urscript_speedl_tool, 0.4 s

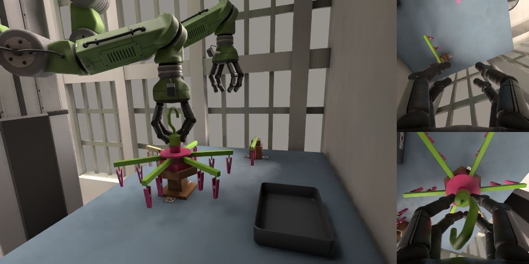R -69 134 574, 0 100 0, -99 0 -13, 23, tips 19 -19 146, 18 20 146, -18 7 142, -18 -6 142. L 100 25 840, 0 100 0, -70 0 71, 45, tips 18 31 147, 18 -30 146, -18 -30 146, -18 30 146. Base. Camera 283, -1 21 98, 100 5 0

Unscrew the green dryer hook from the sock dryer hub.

speedl(in_tool([0.015, 0.035, 0.000, 0.00, 0.00, -2.19]), a=5) # right
rq_move(239) # right
set_thumb([0.000, 0.000, 0.000]) # right
set_index([0.000, 0.000, 0.000]) # right
set_middle([0.000, 0.000, 0.000]) # right
set_ring([0.000, 0.000, 0.000]) # right
speedl(in_tool([0.000, 0.000, 0.000, 0.00, 0.00, 0.00]), a=5) # left
rq_move(164) # left
set_thumb([0.000, 0.000, 0.000]) # left
set_index([0.000, 0.000, 0.000]) # left
set_middle([0.000, 0.000, 0.000]) # left
set_ring([0.000, 0.000, 0.000]) # left
set_base([0.000, 0.000, 0.000])
